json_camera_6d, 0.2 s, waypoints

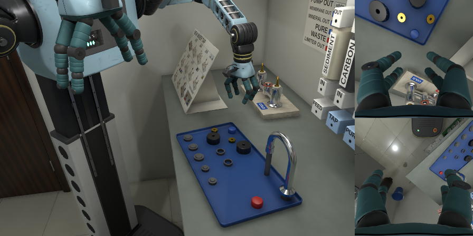R -116 -81 430, 7 86 51, 61 -44 66, 112, tips 19 -66 131, 19 66 131, -19 66 131, -19 -66 131. L 229 -80 970, 8 85 52, -63 -36 69, 46, tips 18 31 131, 19 -31 131, -19 -31 131, -19 31 131. Base. Camera 586, -7 -86 -51
{"right": {"position": [-0.116, -0.081, 0.430], "rotation": [-0.790, -0.263, 0.554, 0.609, -0.443, 0.658], "gripper": 0.112, "thumb": [0.019, -0.066, 0.131], "index": [0.019, 0.066, 0.131], "middle": [-0.019, 0.066, 0.131], "ring": [-0.019, -0.066, 0.131]}, "left": {"position": [0.229, -0.080, 0.970], "rotation": [-0.770, 0.382, -0.510, -0.632, -0.356, 0.688], "gripper": 0.046, "thumb": [0.018, 0.031, 0.131], "index": [0.019, -0.031, 0.131], "middle": [-0.019, -0.031, 0.131], "ring": [-0.019, 0.031, 0.131]}, "base": [0.000, 0.000, 0.000]}

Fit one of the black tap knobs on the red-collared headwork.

{"right": {"position": [-0.116, -0.081, 0.430], "rotation": [-0.790, -0.263, 0.554, 0.609, -0.444, 0.658], "gripper": 0.112, "thumb": [0.019, -0.066, 0.131], "index": [0.019, 0.066, 0.131], "middle": [-0.019, 0.066, 0.131], "ring": [-0.019, -0.066, 0.131]}, "left": {"position": [0.171, -0.020, 0.955], "rotation": [-0.916, 0.260, -0.307, -0.395, -0.440, 0.806], "gripper": 0.047, "thumb": [0.018, 0.031, 0.131], "index": [0.019, -0.031, 0.131], "middle": [-0.019, -0.031, 0.131], "ring": [-0.019, 0.031, 0.131]}, "base": [0.000, 0.000, 0.000]}
